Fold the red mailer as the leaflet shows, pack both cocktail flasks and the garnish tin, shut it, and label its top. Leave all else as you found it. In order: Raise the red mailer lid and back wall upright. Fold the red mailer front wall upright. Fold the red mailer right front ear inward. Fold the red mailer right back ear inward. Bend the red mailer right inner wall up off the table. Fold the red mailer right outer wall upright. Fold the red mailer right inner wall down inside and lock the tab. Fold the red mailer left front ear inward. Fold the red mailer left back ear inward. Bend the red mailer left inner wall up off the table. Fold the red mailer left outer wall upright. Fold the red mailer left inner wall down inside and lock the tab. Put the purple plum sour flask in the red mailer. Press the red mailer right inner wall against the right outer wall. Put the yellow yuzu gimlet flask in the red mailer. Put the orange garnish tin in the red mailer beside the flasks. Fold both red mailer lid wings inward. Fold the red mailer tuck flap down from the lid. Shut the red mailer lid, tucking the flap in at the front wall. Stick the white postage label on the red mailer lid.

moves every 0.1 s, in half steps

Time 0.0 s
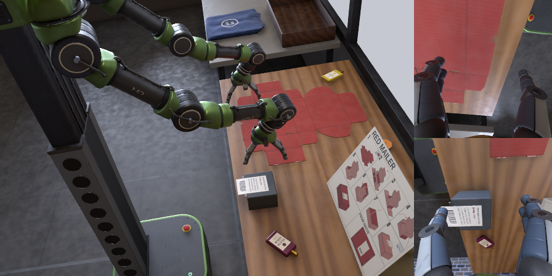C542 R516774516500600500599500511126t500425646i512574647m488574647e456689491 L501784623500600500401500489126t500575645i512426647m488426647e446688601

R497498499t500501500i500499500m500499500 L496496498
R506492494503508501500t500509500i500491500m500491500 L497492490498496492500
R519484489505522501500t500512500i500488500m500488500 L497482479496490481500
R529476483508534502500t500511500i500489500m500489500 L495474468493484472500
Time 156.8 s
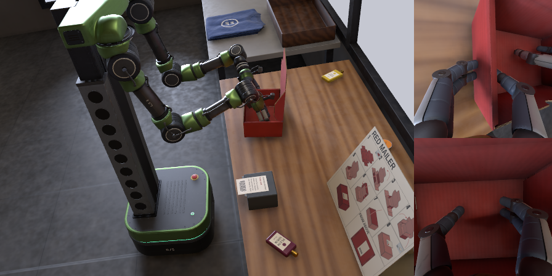C542 R527803602537592491495493400062t500458646i512537647m488538646e424771570 L519799642539582458482463409018t500519645i512484646m488483645e415773675

Rt500503500m500497500 Li500518492
L499500498503498498500t500487495i500509497m500509497
Rm500499500 L499502494511494498500t500501500i500500501m500500501
L498504492518490499500t500502500i500498500m500499500
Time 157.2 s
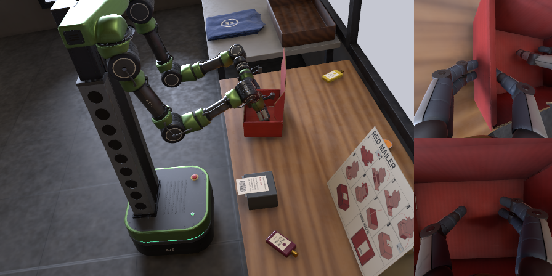C542 R527803602537592491495492400058t500461646i512537647m488535646e424771570 L520799642540583461483465408019t500520645i512484646m488483645e415773675

Rm500502500 L498506489521488500500t500503500i500497500m500497500
L498506489523488500500t500502500i500497500m500497500
L498506489523488500500m500498500
L498508489523488500500i500498500
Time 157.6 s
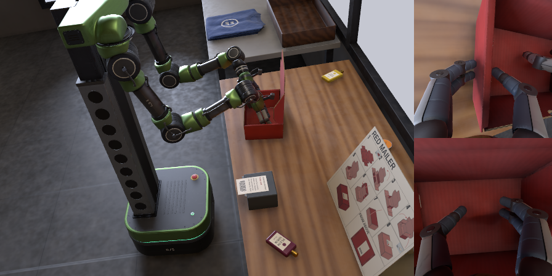C542 R527803602537592491495493400059t500461646i512537647m488537646e424771570 L520800640542587476490479403027t500524645i512480646m488479646e413774673

L498508489523488500500i500499499m500500499
L499506491518492499500
L499504494511496498500
Lt500499499
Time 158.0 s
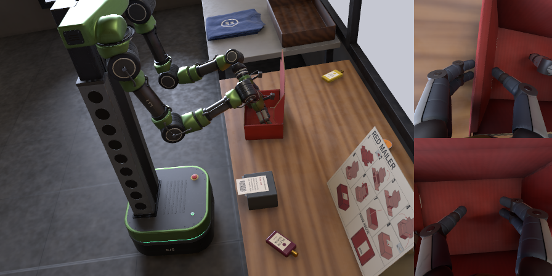C542 R527803602537592491495493400059t500461646i512537647m488537646e424771570 L520801639544589489495490401029t500524645i512478646m488477645e413774672

Lm500502500
Li500502500m500503500
Lt500502500i500498501m500498501
Lt500489497i500507499m500507499
L496502500498504501500t500477491i500517494m500516495
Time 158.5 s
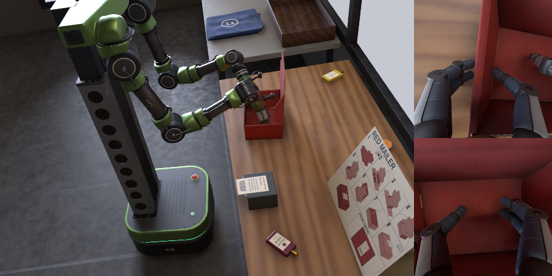C542 R527803602537592491495493400059t500461646i512537647m488537646e424771570 L520802639544589489495491401029t500524644i512478646m488477646e413774672

L496502500496506500500t500470486i500524491m500524491
L495500503496508500500t500476488i500521491
L494500501496508500500t500475488i500523491m500522491
L494500501497510499500
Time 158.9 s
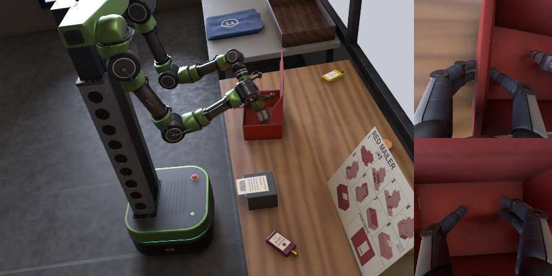C542 R527803602537592491495493400059t500461646i512537647m488537646e424771570 L519802639543589486491488401019t500517643i512482645m488481645e413774673

L494502501497508499500
L494502501496508500500
L494502501492508502500
L497500502488510503500
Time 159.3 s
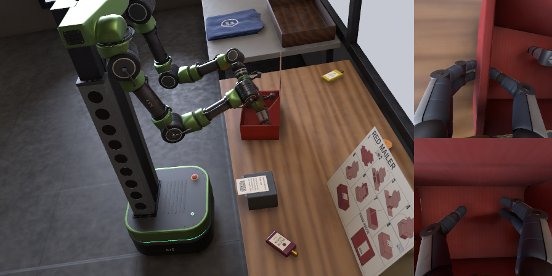C542 R527803602537592491495493400059t500461646i512537647m488537646e424771570 L518802639542589481486486402018t500518643i512483645m488481645e413774673

L498498504485510502500
L498498504482510501500
L499496503479510500500
L499494503479510500500
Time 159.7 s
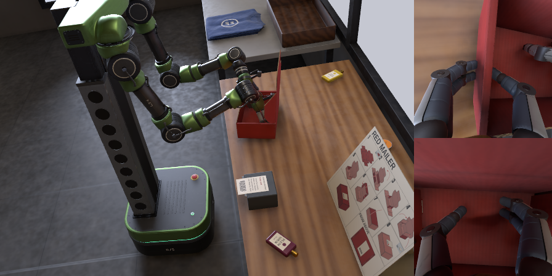C542 R527803602537592491495493400059t500461646i512537647m488537646e424771570 L518802640540587470481476405016t500517643i512485645m488483644e414773674

L499494503484506500500
L498496501491504501500
Lt500476488i500518492m500519493
hold
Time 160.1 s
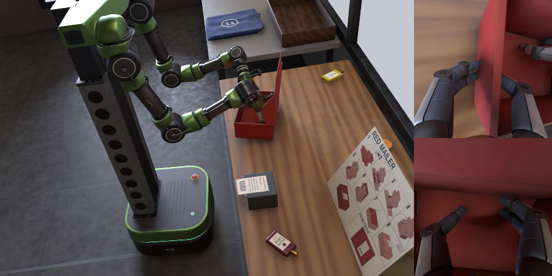C542 R527803602537592491495493400059t500461646i512537647m488537646e424771570 L518801640538585463478470407007t500512642i512489643m488487643e415773674

hold
Lt500480490i500516493m500518493
hold
L497496499
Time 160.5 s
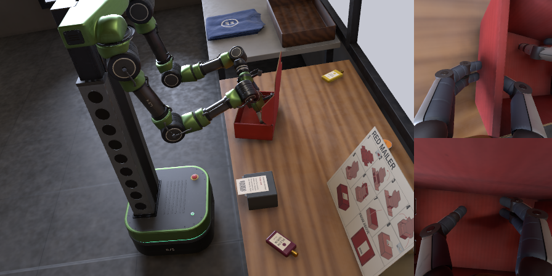C542 R527803602537592491495493400059t500461646i512537647m488537646e424771570 L518801640538585463478470407004t500511642i512491643m488488643e415773674

L496494500t500478489i500517493m500518493
L496494500
hold
hold
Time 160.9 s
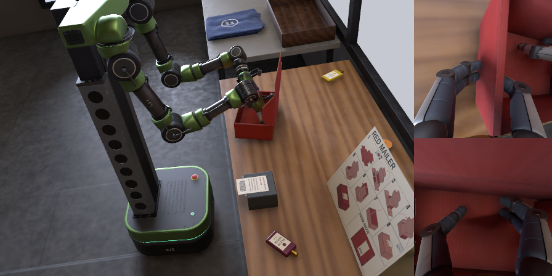C542 R527803602537592491495493400059t500461646i512537647m488537646e424771570 L518801640538585463478470407004t500511643i512491644m488489644e415773674

Rt500503500i500497500m500498500 L499498498504494500500
Rt500505500i500495500m500495500 L502498499509488499500
Rt500505500i500495500 L502498499512484500500
R497494499t500505500i500495500m500495500 L502498499512484500500t500477488i500518491m500519492
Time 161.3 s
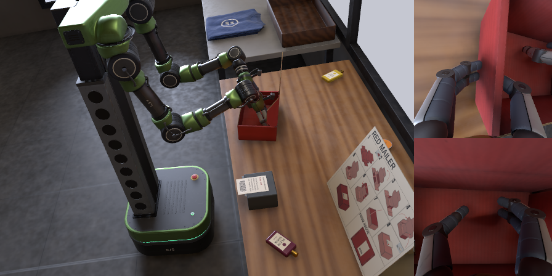C542 R527803602537592491495493400051t500466646i512533647m488533646e424771570 L518801640540587471484475404004t500511643i512491644m488488644e414773674

R490476499t500505500i500494500m500495500 L502500499512484500500
R482454501t500505500i500494500m500495500 L503498498512484500500
R481428504t500505500i500494500m500495500 L502500499513484499500
R487414510503502501500t500505500i500494500m500495500 L502498499513484499500
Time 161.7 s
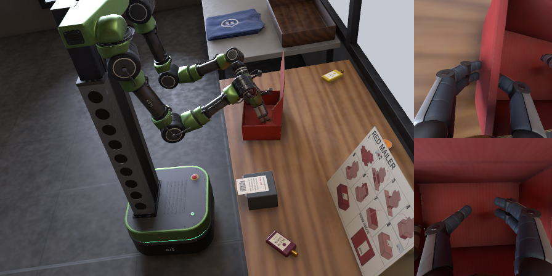C542 R525794602538592491495493400039t500472646i512527647m488528646e424771570 L519801640543589482494483402004t500510643i512491644m488488644e412774673

R497416523513508502500t500505500i500494500m500495500 L503498501513484499500
R506434534525516506500t500505500i500494500m500495500 L502498499512484500500
R513456541535520508500t500505500i500494500m500495500 L502500499512484500500t500479488m500520490
R514474543537522508500t500505500i500494500m500495500 L502500499511486498500
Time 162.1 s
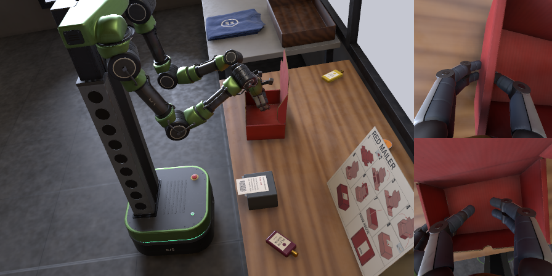C542 R526783609534594502486508401027t500478646i512520647m488522646e428769571 L520801640543590493504491400003t500510642i512490645m488488645e412774672

R514482543539524507500t500505500i500494500m500496500 L502498499508490498500
R514486543539524507500t500505500i500494500m500495500
R514488543539524507500t500505500i500494500m500496500
R512490544539524507500t500505500i500494499m500496500
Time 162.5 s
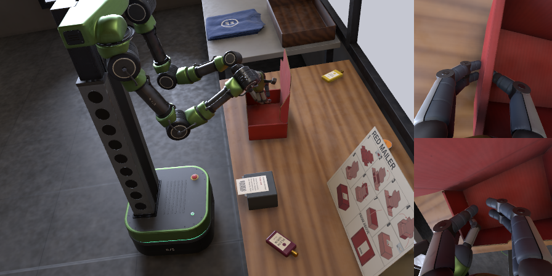C542 R529781617531593520470530409015t500483646i512513647m488517646e429769571 L520801640544590497507493400003t500510642i512490645m488488645e411774672

R512488544539524507500t500505500i500494499m500495500
R512490544539524507500t500505500i500494500 Lt500480489i500519489m500521489
R513490541538524506500t500505500i500495500m500495500
R511490538535522505500t500505500i500495500m500495500
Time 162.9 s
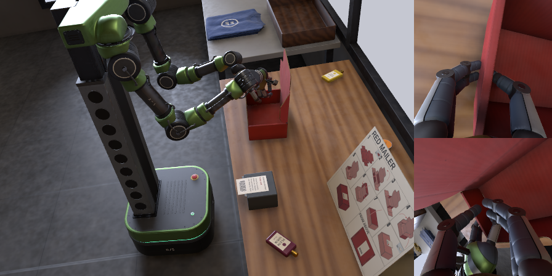C542 R531779625531588537456548424003t500489646i512507647m488512646e428769571 L520801640544590497507493400003t500510642i512490645m488488645e411774672

R506492526525516504500t500505500m500495500
R504494514515508503500t500505500m500495500
Rm500495500
R498498501t500501500m500499500
